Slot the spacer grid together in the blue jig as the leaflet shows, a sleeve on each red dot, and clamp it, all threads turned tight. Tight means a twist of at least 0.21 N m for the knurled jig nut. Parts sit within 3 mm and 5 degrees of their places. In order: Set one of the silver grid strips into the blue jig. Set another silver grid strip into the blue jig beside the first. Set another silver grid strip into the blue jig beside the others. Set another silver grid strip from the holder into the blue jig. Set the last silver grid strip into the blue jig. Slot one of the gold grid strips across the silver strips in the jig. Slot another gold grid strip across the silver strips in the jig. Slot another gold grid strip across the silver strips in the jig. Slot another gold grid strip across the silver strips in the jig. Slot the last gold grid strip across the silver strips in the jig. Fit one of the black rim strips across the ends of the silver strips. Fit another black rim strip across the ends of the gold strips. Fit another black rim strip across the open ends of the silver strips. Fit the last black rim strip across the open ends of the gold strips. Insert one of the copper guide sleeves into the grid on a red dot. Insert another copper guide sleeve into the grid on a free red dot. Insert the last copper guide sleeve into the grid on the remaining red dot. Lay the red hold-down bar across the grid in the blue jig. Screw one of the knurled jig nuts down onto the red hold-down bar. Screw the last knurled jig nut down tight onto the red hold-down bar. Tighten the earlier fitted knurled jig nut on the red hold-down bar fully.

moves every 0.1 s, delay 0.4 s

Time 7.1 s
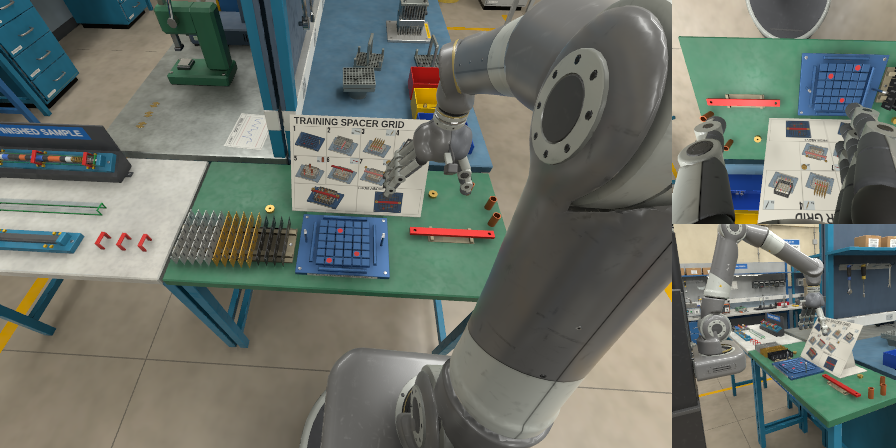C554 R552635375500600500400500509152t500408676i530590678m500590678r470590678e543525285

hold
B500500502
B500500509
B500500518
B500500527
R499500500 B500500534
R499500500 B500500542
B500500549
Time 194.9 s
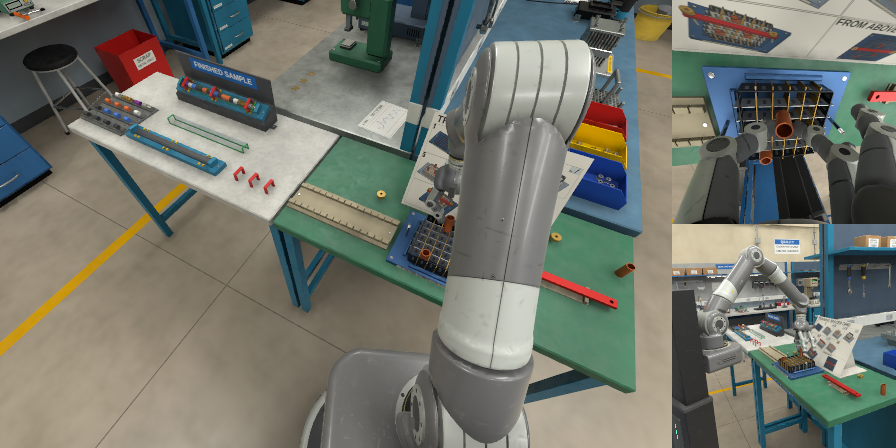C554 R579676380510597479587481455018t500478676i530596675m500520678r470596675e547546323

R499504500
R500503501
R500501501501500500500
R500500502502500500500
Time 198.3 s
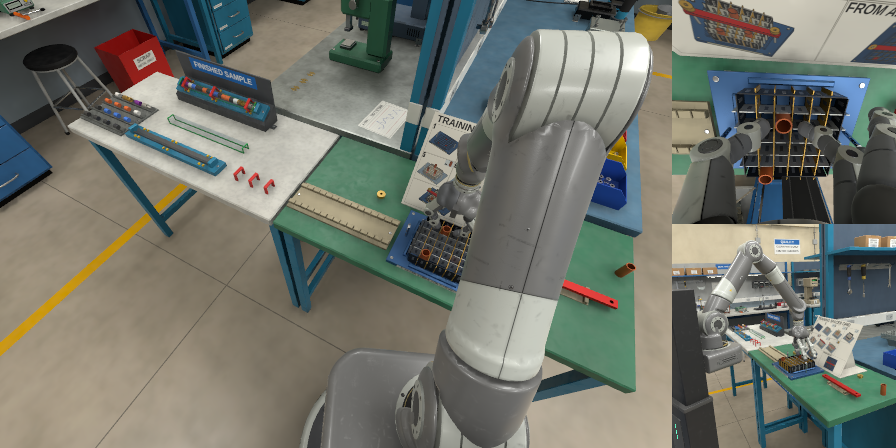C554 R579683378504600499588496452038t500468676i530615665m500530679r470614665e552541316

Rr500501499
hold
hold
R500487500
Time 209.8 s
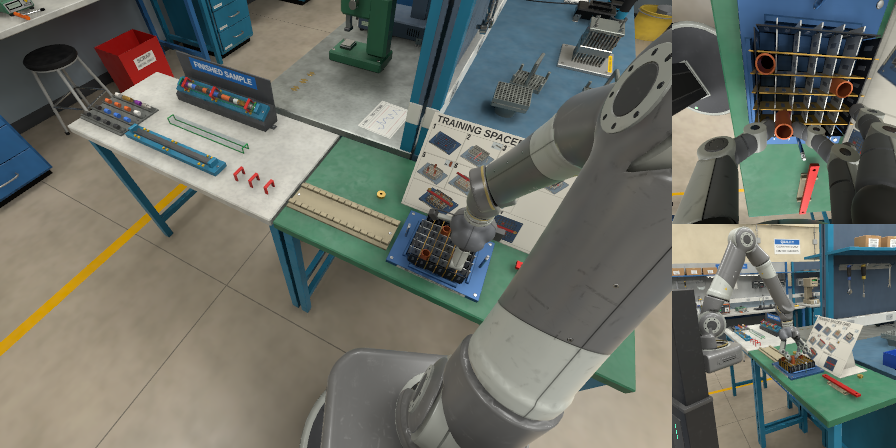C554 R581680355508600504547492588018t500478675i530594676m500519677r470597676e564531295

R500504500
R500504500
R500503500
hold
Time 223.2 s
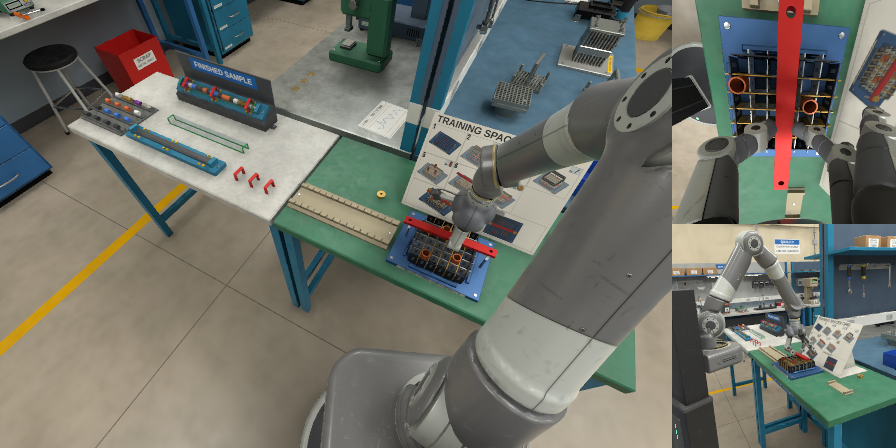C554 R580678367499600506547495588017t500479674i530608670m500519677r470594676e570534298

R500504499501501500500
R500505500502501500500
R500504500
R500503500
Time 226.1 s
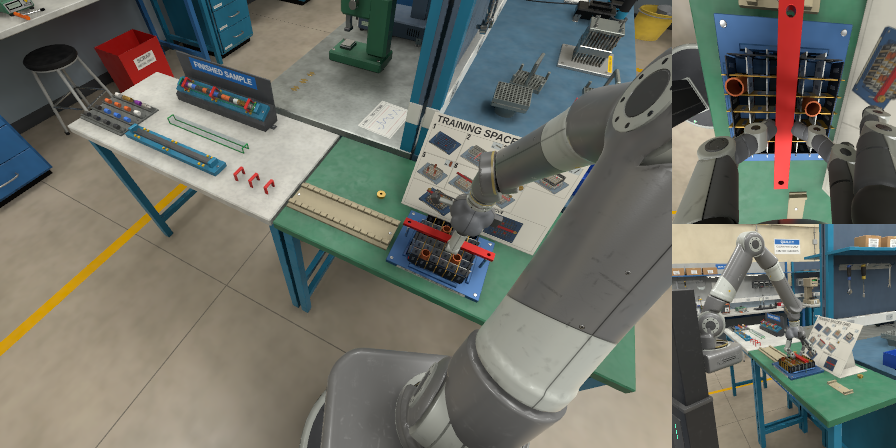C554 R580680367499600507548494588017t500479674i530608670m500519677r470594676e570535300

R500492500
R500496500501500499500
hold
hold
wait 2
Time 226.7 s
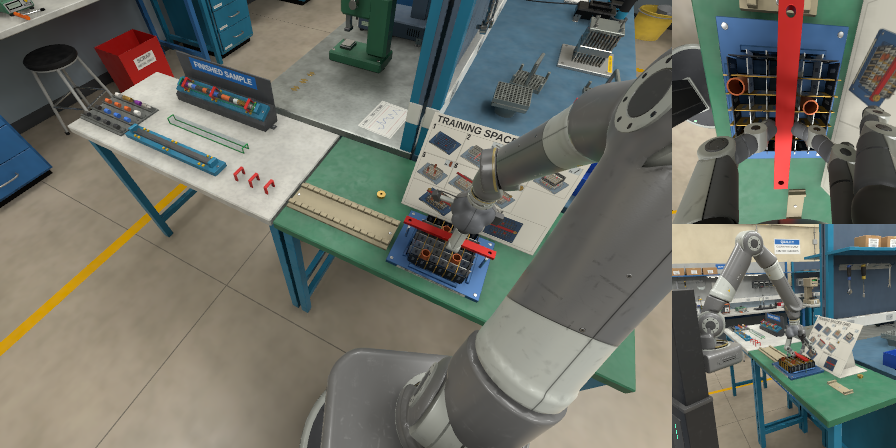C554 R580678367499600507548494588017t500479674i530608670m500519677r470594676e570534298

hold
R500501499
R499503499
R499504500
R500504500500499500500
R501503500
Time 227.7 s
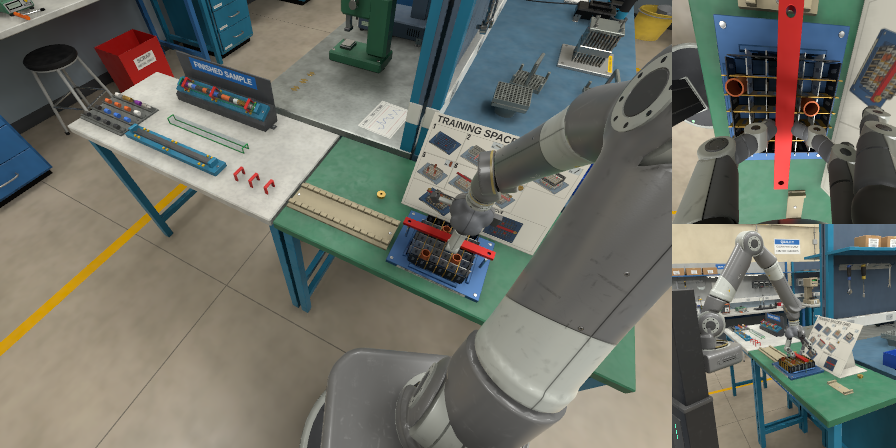C554 R580680367500600508547493588017t500479674i530608670m500519677r470594676e569535299

R499500502
hold
R498499502
R497500501
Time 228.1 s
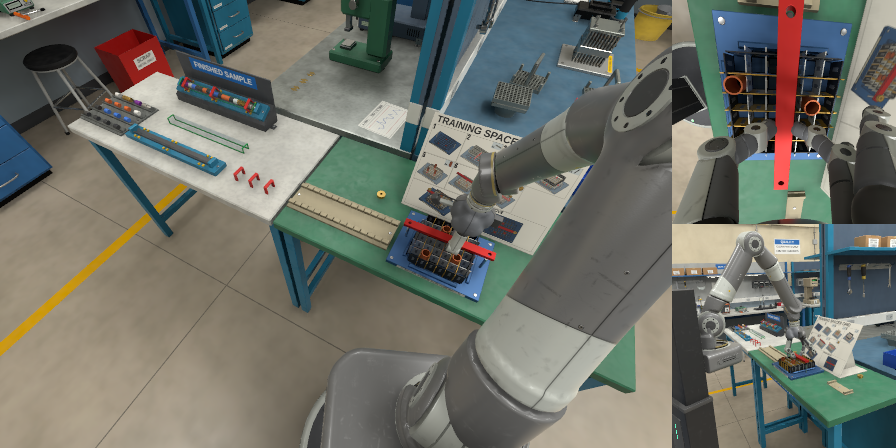C554 R581681367500600508547493588017t500479674i530608670m500519677r470594676e570535299

hold
R496500500
R500500500
R500499501
hold
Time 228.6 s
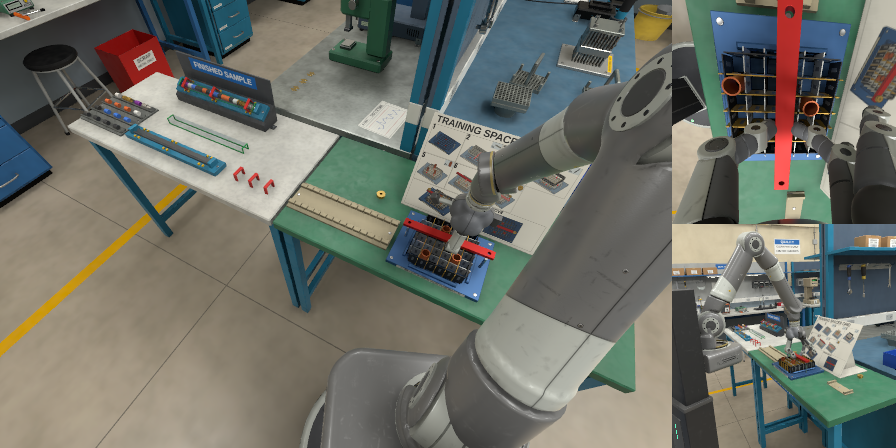C554 R580681367500600508547493588017t500479674i530608670m500519677r470594677e570535300

hold
hold
hold
R499495500
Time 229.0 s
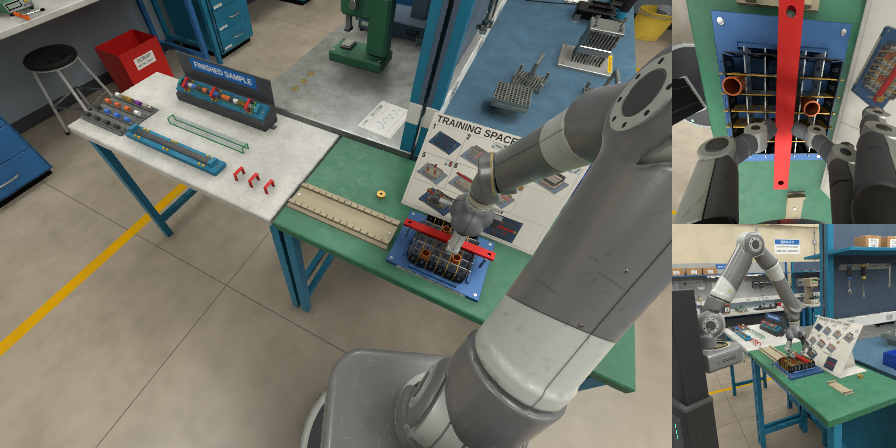C554 R581681367500600508547493588017t500479674i530608670m500519677r470594676e570535300

R499492500
R500492499
R501495499
hold
hold
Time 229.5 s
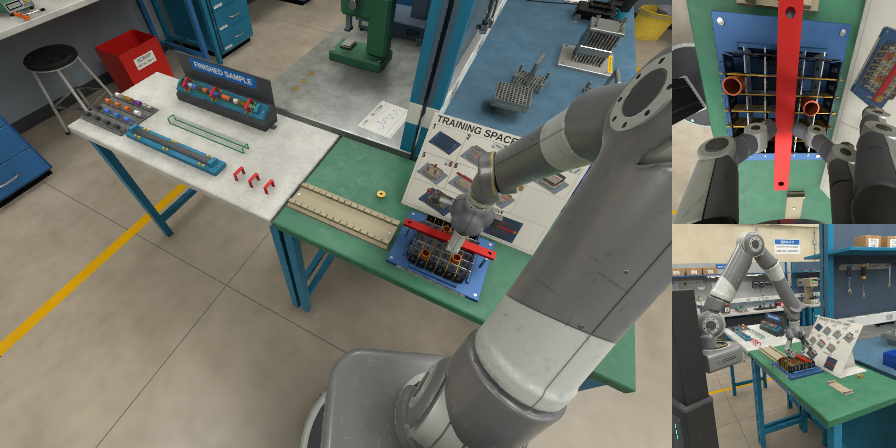C554 R581680367500600508547493588017t500479674i530608670m500519677r470594676e569535299

hold
hold
hold
R500501500
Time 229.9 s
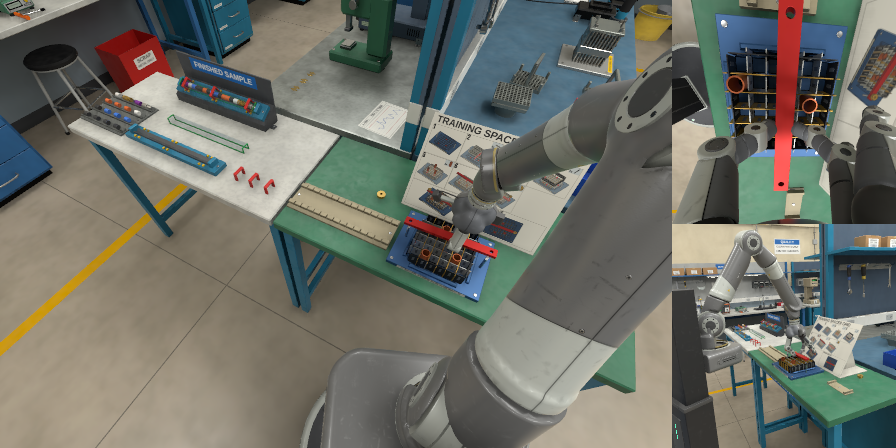C554 R581678367500600508547493588017t500479674i530608670m500519677r470594676e569534298

R499503500501500500500
R498504500
R498504500501501500500
R499503500
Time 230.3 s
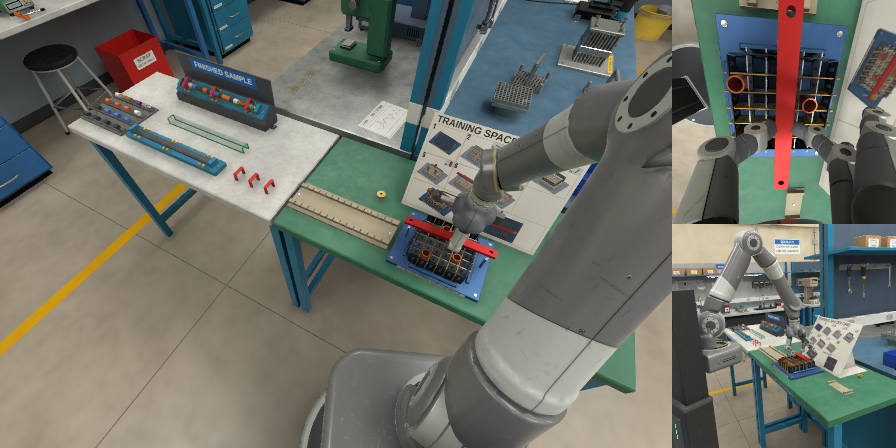C554 R581678367500600508547493588017t500479674i530608670m500519677r470594676e569534298

R501502499
R502501499
R502501499
R501500501
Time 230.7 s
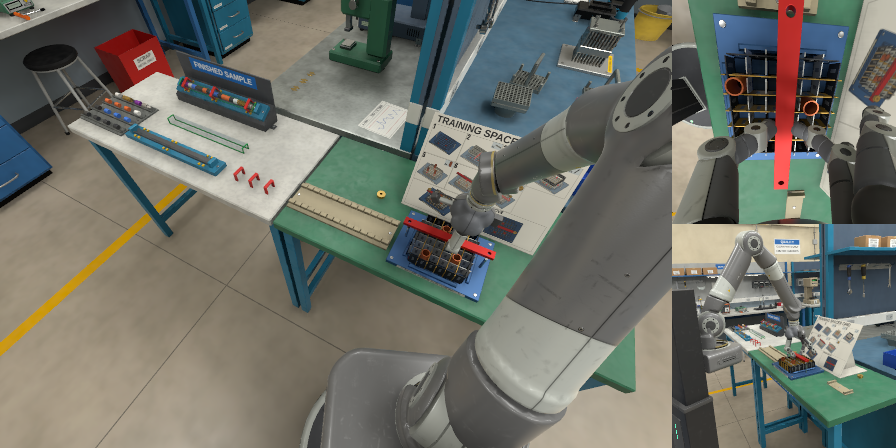C554 R580680367500600509547492588017t500479674i530608670m500519677r470594676e569534299

R500500502
hold
R499499502
R499499503
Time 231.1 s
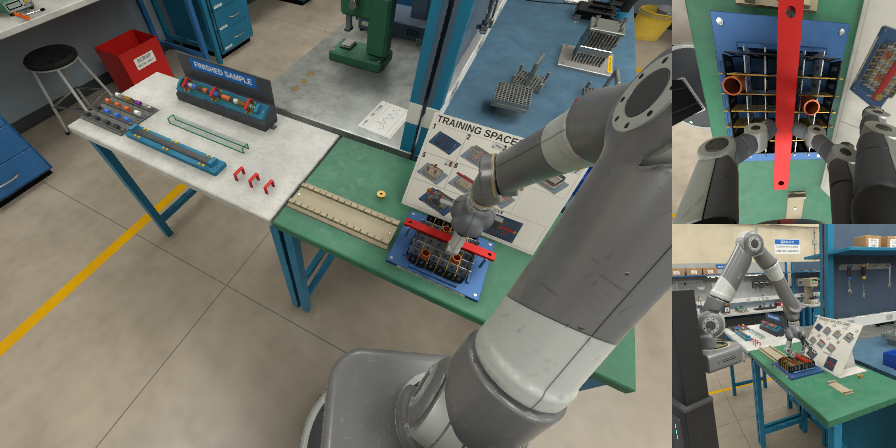C554 R581681367500600510548492588017t500479674i530608670m500519677r470594676e570535299

R498499503
hold
R500500500500500500500
hold
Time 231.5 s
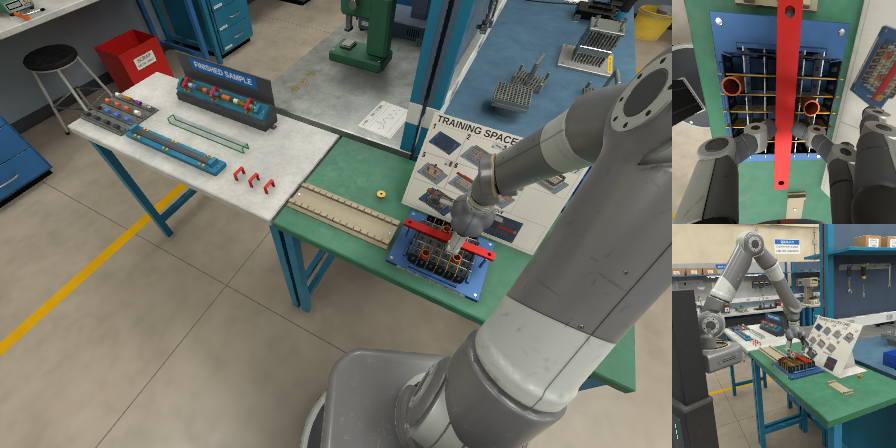C554 R581681367500600509548492588017t500479675i530608670m500519677r470594676e570535300

hold
hold
hold
hold
R500495501
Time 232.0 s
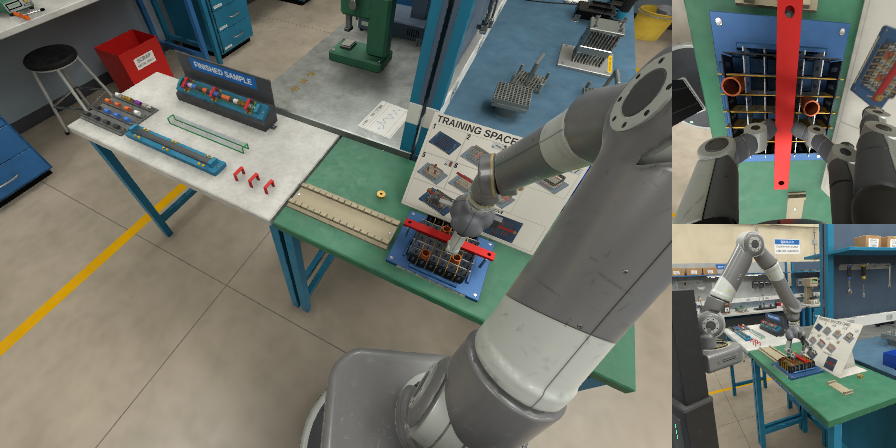C554 R581681367500600509548492587017t500479675i530608670m500519677r470594676e570535300

R500490500
R499492499
R499496497500501499500
hold
R500499499
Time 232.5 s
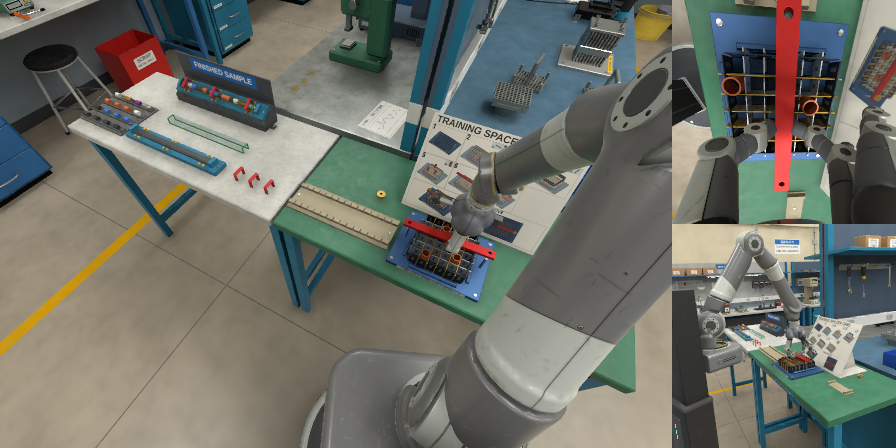C554 R581680367500600509548492588017t500479675i530608670m500519677r470594677e569535299

hold
hold
hold
R500500500
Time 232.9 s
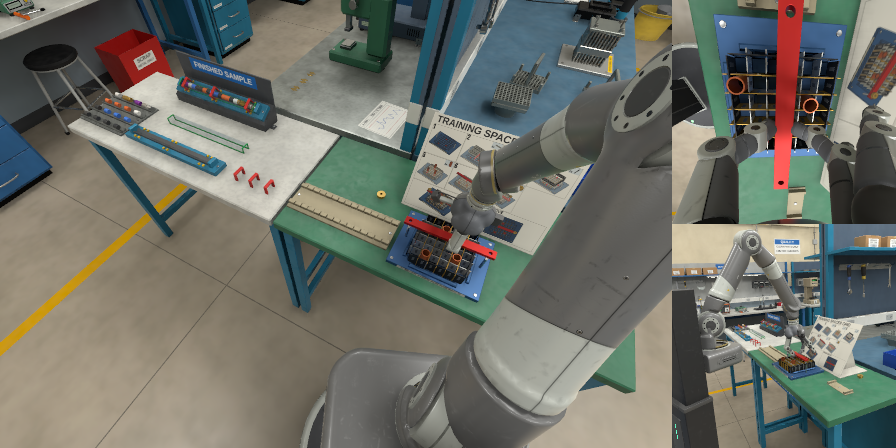C554 R581678366501600509548491587017t500479675i530608670m500519677r470594677e568533298

R501502500
R501504501500499501500
R501505501
R501504500
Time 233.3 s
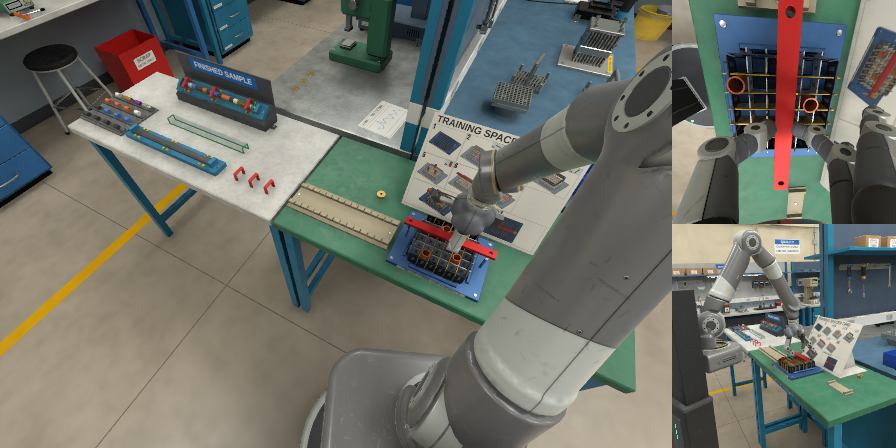C554 R581678366501600509548492587017t500479675i530608670m500519677r470594677e568533298

R500503500
R500502500
hold
hold
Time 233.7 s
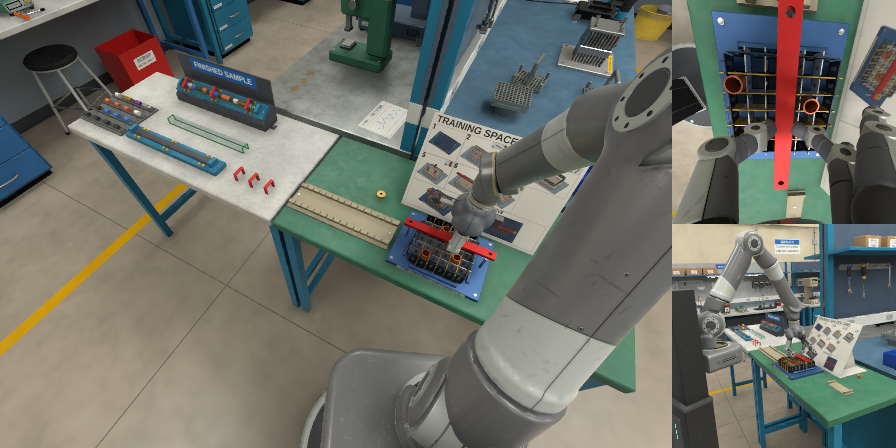C554 R581680366500600509548492588017t500479675i530608670m500519677r470594677e569534299

R500500500
R499500500
hold
R499500499
hold
R500501500
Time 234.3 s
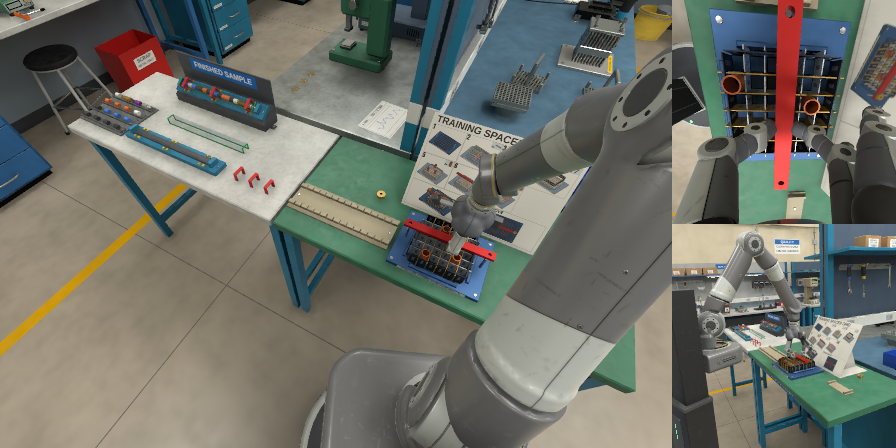C554 R581681367500600509548492588017t500479675i530608670m500519677r470594677e570535300

R501502500
R501504500
R500505500
R500505500
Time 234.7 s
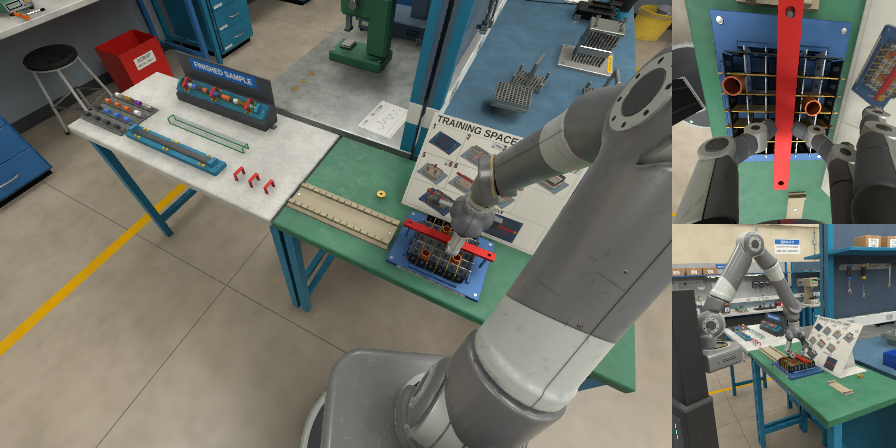C554 R581681366500600509548492588017t500479675i530608670m500519677r470594677e570535300

R500504500
hold
hold
R500500500t500523491m500465482
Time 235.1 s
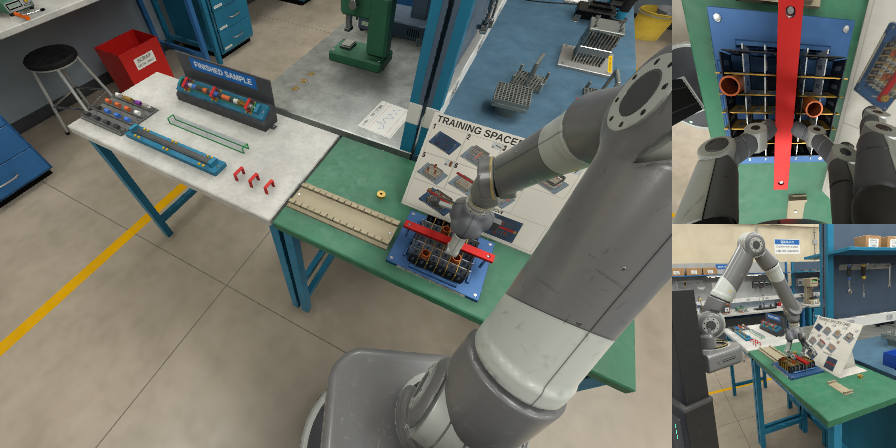C554 R581683367500600509548492588017t500479675i530608670m500519677r470594677e570536301

Rt500510496m500483493
Rt500499500m500500501
Rt500498500m500502500
Rt500498500
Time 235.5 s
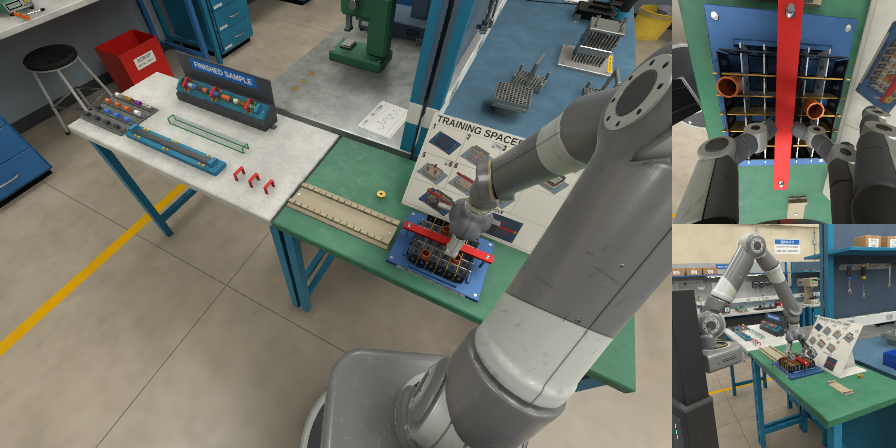C554 R581684367500600509547492588017t500479675i530608670m500519677r470594677e571536302

hold
hold
R500491499
R499479499
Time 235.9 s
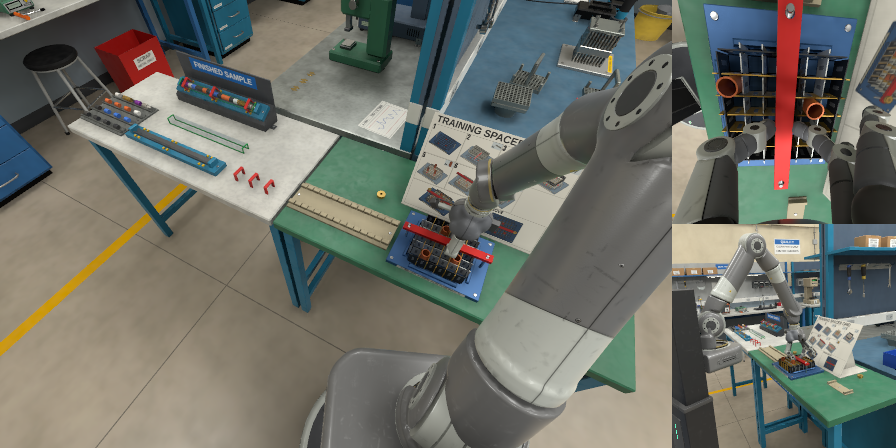C554 R581684367500600509547492588021t500477675i530608670m500521678r470594677e571537302

R490473503500499500500t500499500i500504497m500501500r500507497
R476474509498497500500t500498501i500508494m500502501r500517491
R461483514497496500500i500510492m500503501r500523486
R451493517497496500500t500498501i500508494r500520486
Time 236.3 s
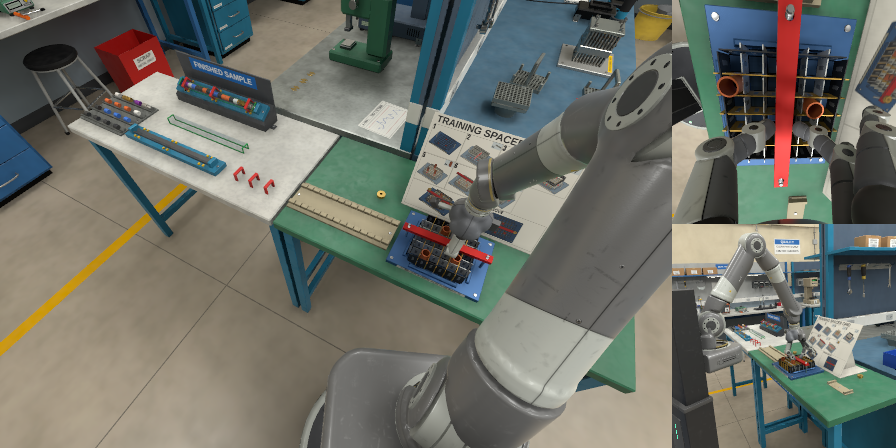C554 R581683366500600509548492588022t500476675i530608670m500522677r470594677e570536301

R450499519497495500500i500507495r500513490
R452501520497495500500i500513489r500508493
R457500525497495500500t500499500i500510492r500505496
R462500530498495500500
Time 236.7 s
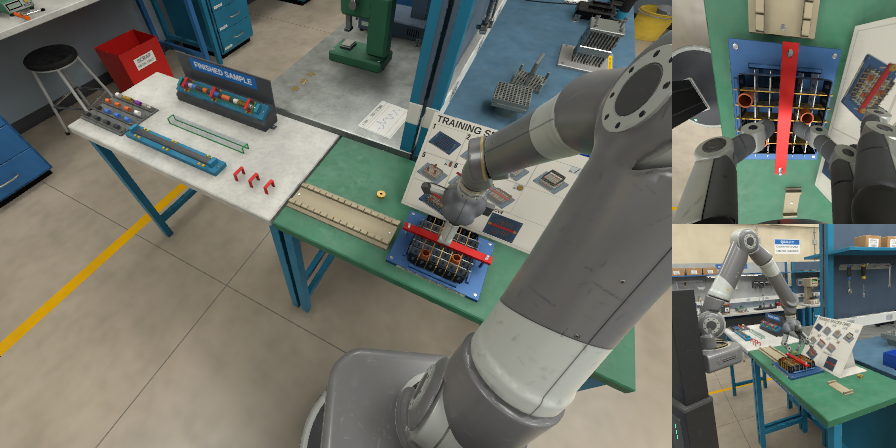C554 R571673370500600507544494589025t500475675i530611668m500523677r470609669e563532297

R469501537499495500500i500502498e495517528
R476501543500495500500e497521530
R485500547500495500500i500502498e497523530
R491500550501495500500i500503497e498525530
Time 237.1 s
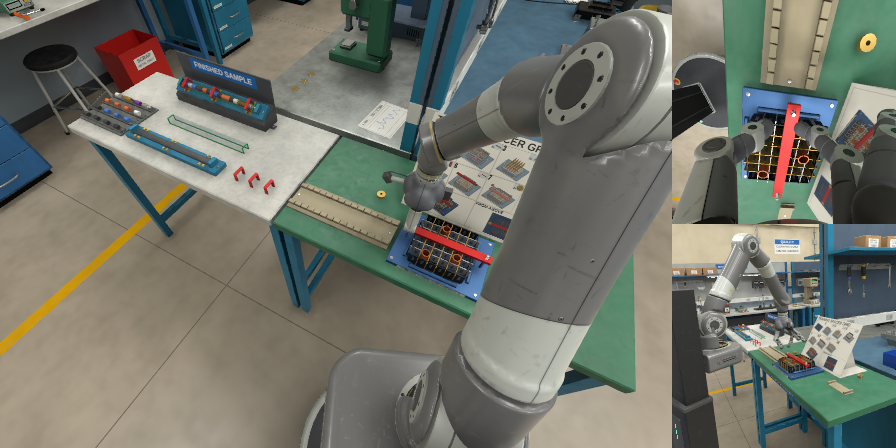C554 R550672379500600502538498593027t500474676i530622659m500524678r470623658e557535306

R495500552502496500500e498528530
R497501554502496499500i500504496e497532531
R499512545502496499500e497533529
R499526531502497500500
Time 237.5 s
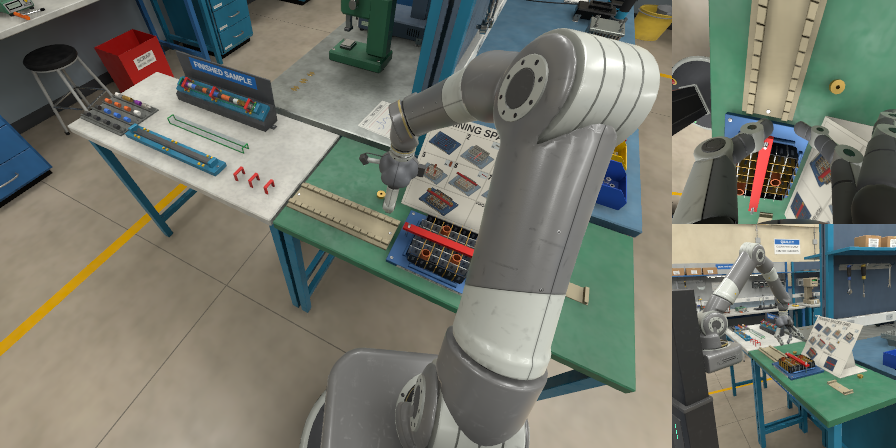C554 R539672397501600500530499595027t500473676i530622660m500524678r470624657e554544319

R500529516
R500523506
R500514500
R500506499
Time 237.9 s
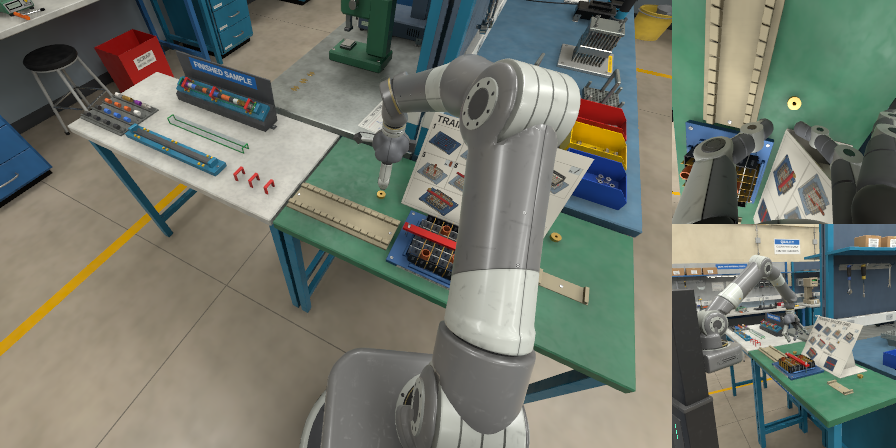C554 R537674420501600502524498597027t500473676i530622659m500524678r470624657e553558333

hold
R501500500
hold
hold
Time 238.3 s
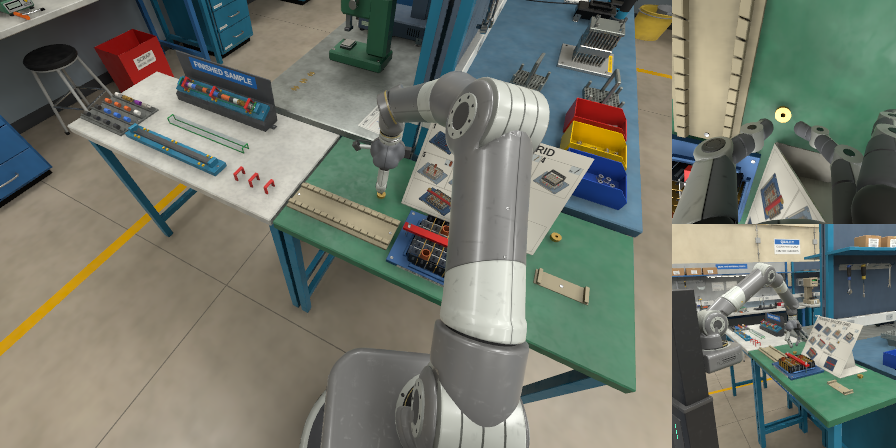C554 R536685424501600503523497597027t500473676i530622659m500524678r470624657e553566339

R502499497t500498500m500502500
R503499494t500493500m500507500
R503499495
hold
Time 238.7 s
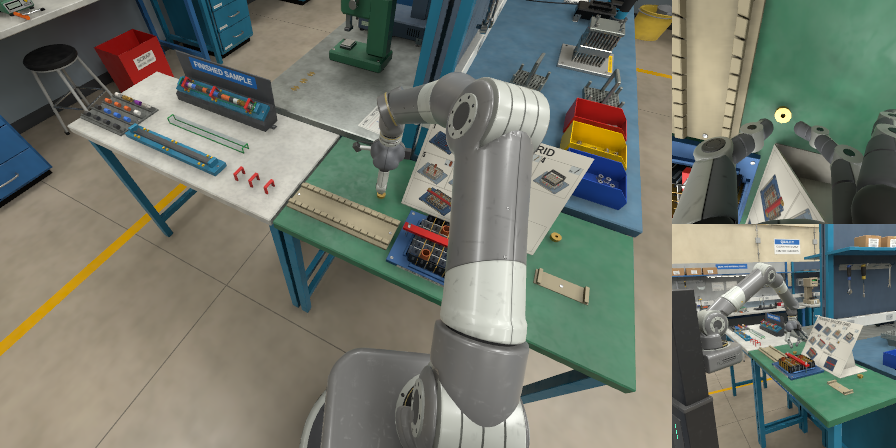C554 R537685424501600503523497597027t500473676i530622659m500524678r470624657e553566339

hold
R500500500
hold
hold
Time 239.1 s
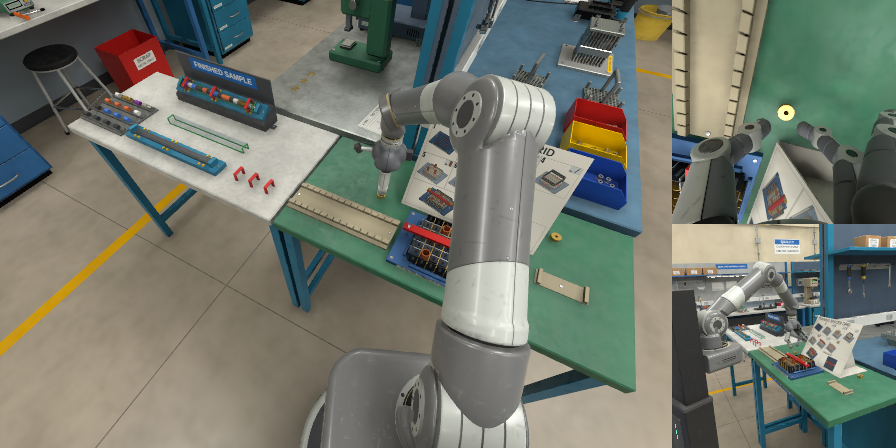C554 R538685423501600503523497597037t500469676i530622659m500529678r470624657e554564338

R500509502
R499519504
R499523504
R499520502
R500516500
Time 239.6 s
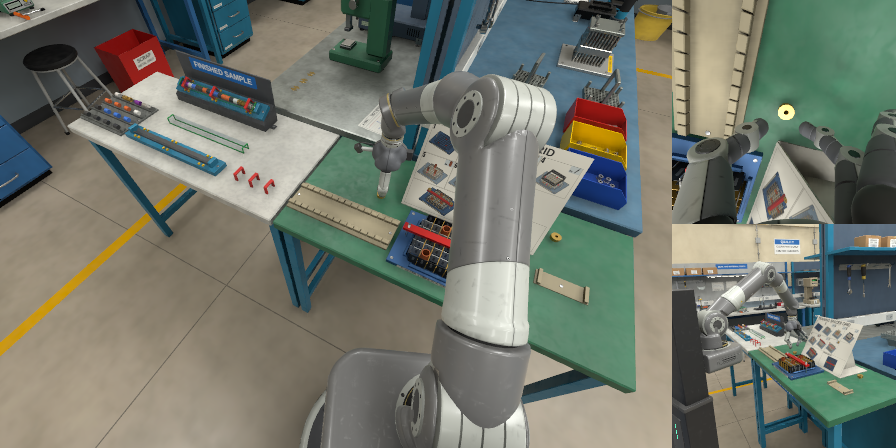C554 R538685423501600503523497597041t500466676i530622659m500531678r470624657e554564338

R500511500
R500506500
R500502500
hold
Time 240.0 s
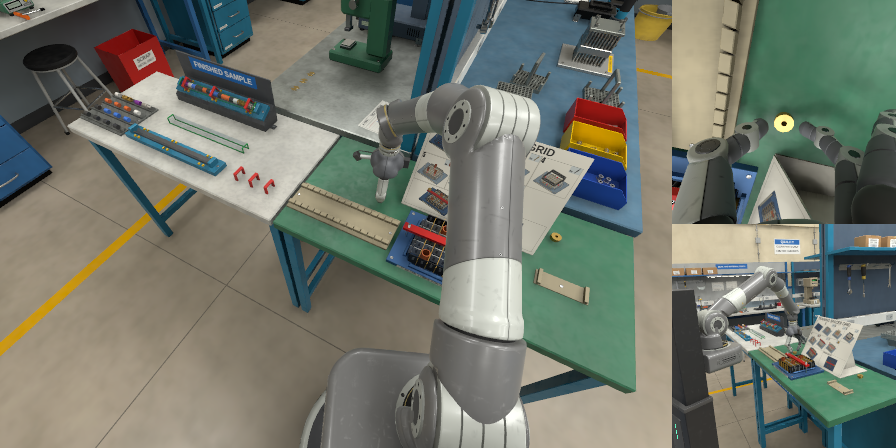C554 R537694424501600503523497597041t500466676i530622659m500531678r470624657e553570341

hold
hold
Rt500508500i500503497m500492500
Rt500501500m500498500
